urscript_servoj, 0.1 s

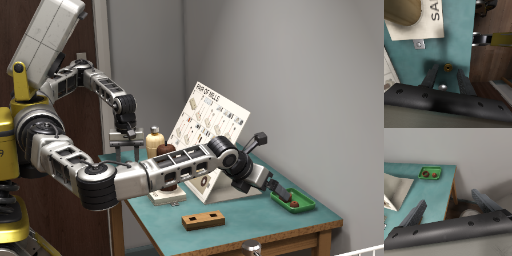R joints 79 79 -73 86 -77 50 -21, 557 -435 152, 69 29 -66, 39 -92 0, 110. L joints 99 49 -106 125 -91 79 -30, 346 165 31, -1 0 -100, -96 26 1, 46. Torso joints 317. Base. Camera -79 -1690 773, 32 90 -31, 94 -34 -2
servoj([1.3768, 1.3749, -1.2733, 1.5042, -1.3407, 0.8676, -0.3679]) # right
rq_move(0) # right
servoj([1.7201, 0.8531, -1.8552, 2.1894, -1.5841, 1.3753, -0.5159]) # left
rq_move(149) # left
set_torso([0.317])
set_base([0.000, 0.000, 0.0000])

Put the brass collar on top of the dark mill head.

servoj([1.7094, 0.8417, -1.9007, 2.1834, -1.6208, 1.3327, -0.5064]) # left
set_base([0.000, 0.000, 0.0003])
